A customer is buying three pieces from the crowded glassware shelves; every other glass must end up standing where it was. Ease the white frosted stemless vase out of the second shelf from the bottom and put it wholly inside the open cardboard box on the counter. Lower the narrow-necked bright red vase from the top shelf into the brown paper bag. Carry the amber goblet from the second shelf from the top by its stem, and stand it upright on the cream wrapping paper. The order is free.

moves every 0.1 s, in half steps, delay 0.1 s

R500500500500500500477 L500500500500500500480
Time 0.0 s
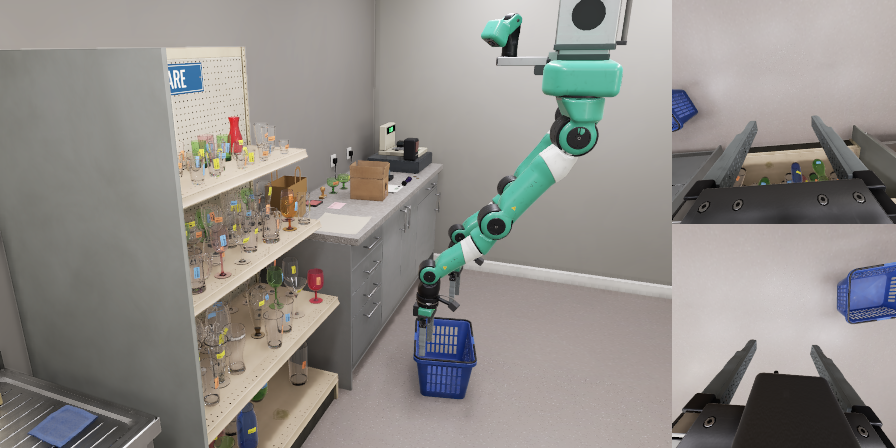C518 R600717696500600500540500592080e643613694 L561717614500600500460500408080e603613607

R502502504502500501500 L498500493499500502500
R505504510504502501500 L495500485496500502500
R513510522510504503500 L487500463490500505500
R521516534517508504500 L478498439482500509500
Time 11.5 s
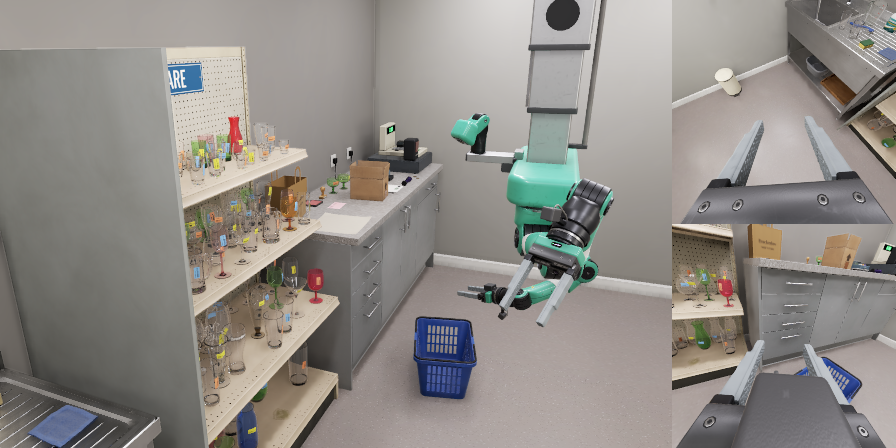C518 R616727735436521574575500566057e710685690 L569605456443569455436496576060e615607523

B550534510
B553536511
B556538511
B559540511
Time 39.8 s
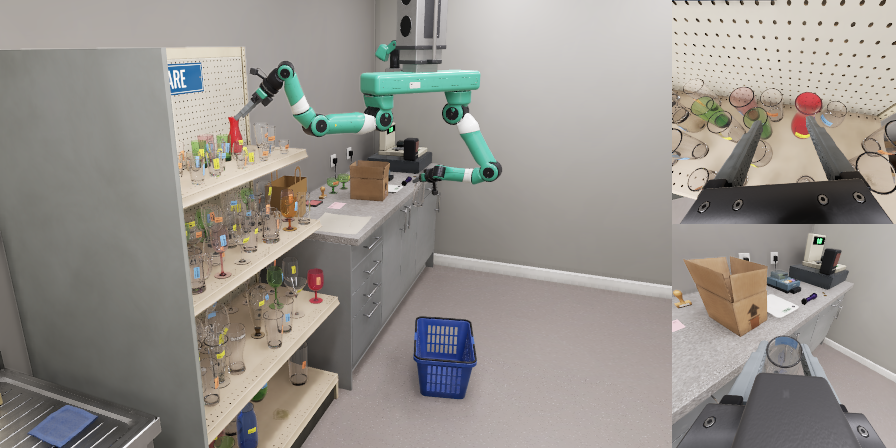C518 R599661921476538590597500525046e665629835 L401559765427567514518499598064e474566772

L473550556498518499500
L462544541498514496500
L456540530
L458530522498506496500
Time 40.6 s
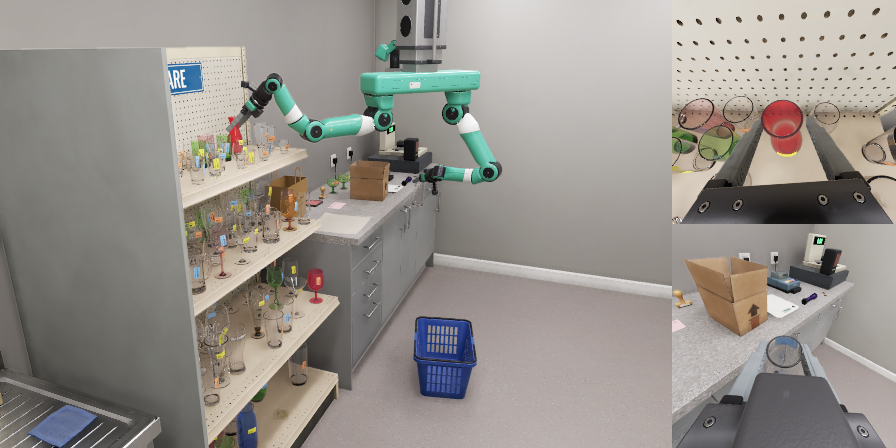C518 R599661921476538590597500525046e665629835 L391571776430569521529500596064e469573779

hold
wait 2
L500500500500500500460
L500500500500500500460
L500500500500500500460
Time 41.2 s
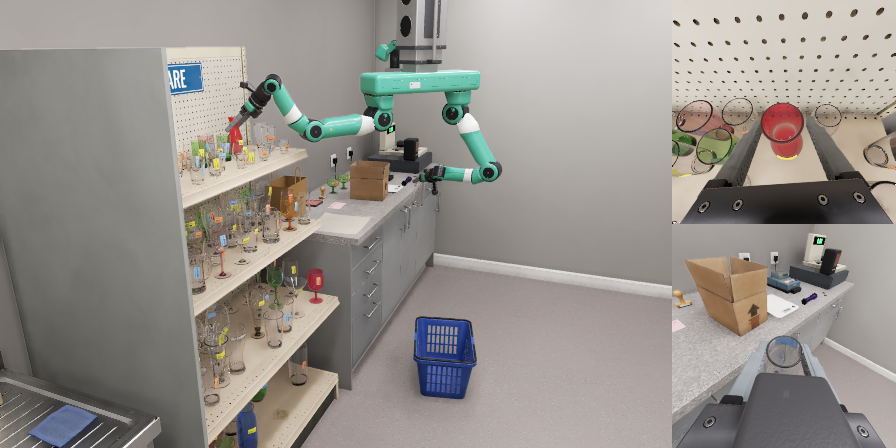C518 R599661921476538590597500525046e665629835 L391571776430568521529500596064e469573780

L500500500500500500460
L500500500500500500460
L500500500500500500490
L500500500500500500490
L500500500500500500490
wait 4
R505496504504502501500 L500496500
R509490508509504502500 L500490500
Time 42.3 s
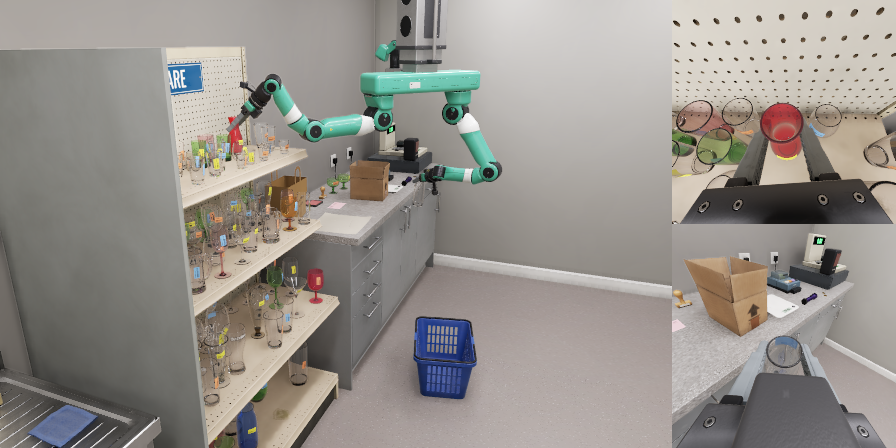C518 R599661921476538590597500525046e665629835 L390571776430568521529500596038e469573780

R520482517516506503500 L502480501
R530476523523508504500 L502466501502502501500
R539476525529506503500 L505448504503506503500
R540484518531502500500 L509428505503510505500
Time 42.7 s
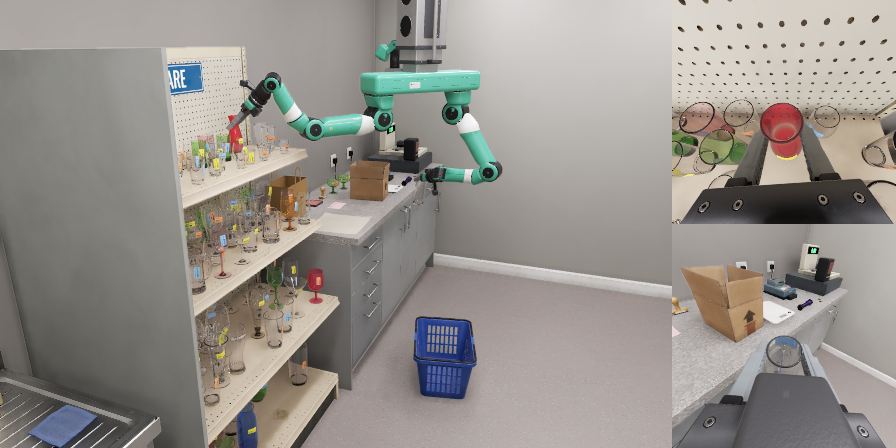C518 R601659923478531593597500523046e665628833 L391569776430568521529500596038e469571780

R534508503523496498500 L515410510505516510500
R523534491510490495500 L522398514505520512500
R512554486493488496500 L529388522507526516500
R501556493482488500500 L536382528509532518500
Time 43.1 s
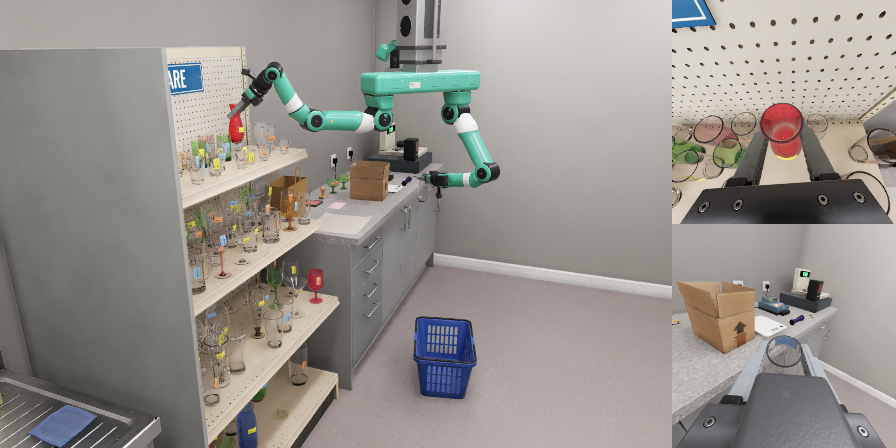C518 R607658925477517596597497523046e656627820 L393556778429565528536499593038e470561778

R487532515481486507500 L540380542509536518500
R478502541488486514500 L546384557510538516500
R467474569495482515500 L549392578510538516500
R459460588500478516500 L553400595510538513500
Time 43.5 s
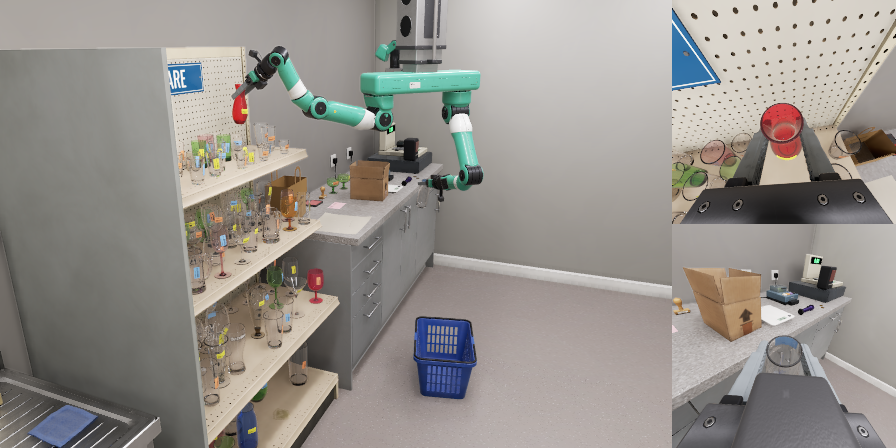C518 R606664926470525592595502531046e635628813 L398538783430557544553499585038e474549775

R451448600504472514500 L553408611509538511500
R446440609508468512500 L551414622509538508500
R448434611506466508500 L550418629509538508500
R455430611506464505500 L549422631509538508500
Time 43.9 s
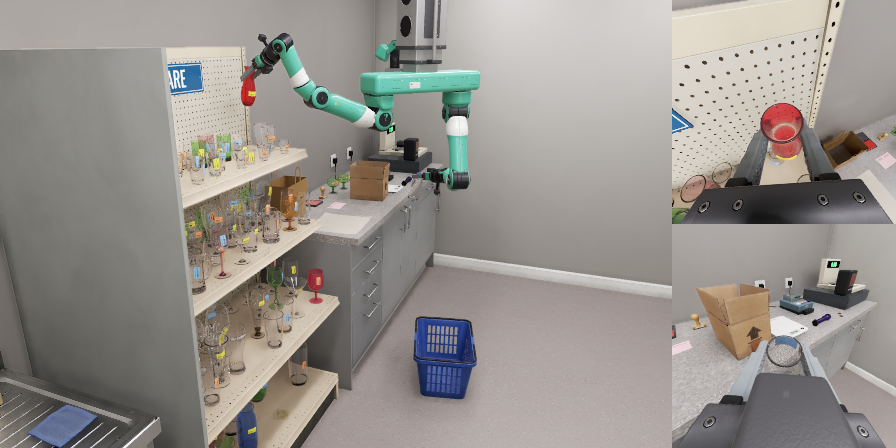C518 R599658941455521587590509544046e627636826 L407523800438550560569499572038e475540778

R463424608503464500500 L547430632508536506500
R476420605501464496500 L545444633508536506500
R488412600499468492500 L539466633506534505500
R503410595495470488500 L533490634505532504500
